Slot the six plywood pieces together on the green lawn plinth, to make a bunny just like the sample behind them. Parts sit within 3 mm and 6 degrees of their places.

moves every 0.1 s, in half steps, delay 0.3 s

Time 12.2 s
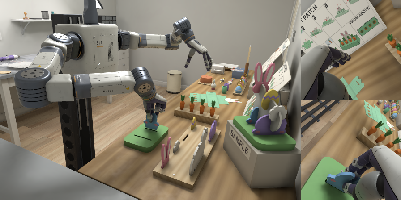C521 R503598458503600505547494588001t515538624i524554626m506554625r489542556l478541551e416551406 L560560534500600500412500547096t515512623i521394624m504394625r487393622l472396602e533539624

R500510500
R500510500
R500512500i497490496r500501500
R500512500
R500510500
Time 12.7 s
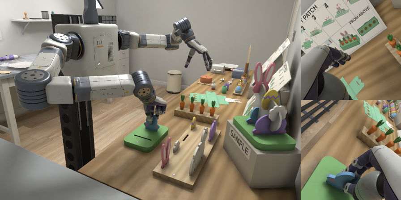C521 R503601458504600507547492588001t515538624i524554626m506554625r489542556l478541551e415553406 L560560534500600500412500547096t515512623i521394624m504394625r487393622l472396602e533539624

R500510500
R500508500
hold
hold
Rt501509497i499495498m500496498
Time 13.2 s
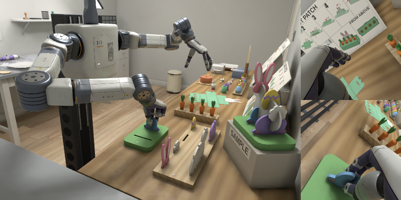C521 R503604458504600507548492588001t515538624i523554626m506554625r490543556l478541551e415553406 L560560534500600500412500547096t515512623i521394624m504394625r487393622l472396602e533539624

Rt501500500i500499500m500499500
Rt500498500i500502500m500502500
Rt500496500i500504500m500504500
Rt500493500i501510500m500508500r500499502l500499501
R500500500i500508500r500500504l501497503
Rt500497500i500505500r500499504l501498505
Rr501497504
Ri500499500r500498504l500500502
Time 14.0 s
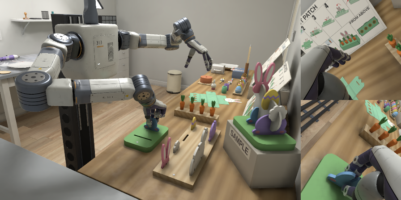C521 R503604458504600507548492588013t515532624i524561626m506560625r490542557l478541552e415554407 L560560534500600500412500547096t515512623i521394624m504394625r487393622l472396602e533539624

Rr500499505l500500502
hold
Rr500500502l501500502
Rr500500501l501500502
R500498500t500496500i500505500m501504500
